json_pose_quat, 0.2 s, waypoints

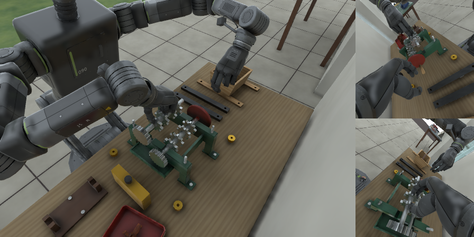R 477 -32 969, 0 -1 -100, -1 100 -1, 31, tips 15 23 124, 23 70 125, 6 69 126, -10 43 56, -22 42 51. L 540 226 956, -1 -1 -100, -1 100 -1, 37, tips 15 -21 124, 24 -73 125, 6 -72 125, -10 -40 66, -21 -39 59. Base. Camera 781 -344 1455, -39 53 -76, 78 62 3
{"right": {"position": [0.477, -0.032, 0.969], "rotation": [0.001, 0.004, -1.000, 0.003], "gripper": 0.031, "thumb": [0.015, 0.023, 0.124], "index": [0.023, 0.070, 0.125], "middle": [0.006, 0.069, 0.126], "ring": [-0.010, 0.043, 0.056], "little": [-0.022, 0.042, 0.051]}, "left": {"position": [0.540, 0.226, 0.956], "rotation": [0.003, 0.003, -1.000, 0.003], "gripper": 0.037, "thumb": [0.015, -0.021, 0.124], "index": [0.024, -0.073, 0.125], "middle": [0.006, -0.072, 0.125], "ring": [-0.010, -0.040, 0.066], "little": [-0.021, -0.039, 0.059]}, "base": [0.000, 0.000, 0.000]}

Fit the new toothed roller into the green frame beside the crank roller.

{"right": {"position": [0.477, -0.031, 0.945], "rotation": [-0.001, 0.003, -1.000, 0.001], "gripper": 0.016, "thumb": [0.017, 0.054, 0.114], "index": [0.022, 0.055, 0.121], "middle": [0.005, 0.054, 0.119], "ring": [-0.010, 0.042, 0.056]}, "left": {"position": [0.540, 0.225, 0.957], "thumb": [0.015, -0.021, 0.125]}}
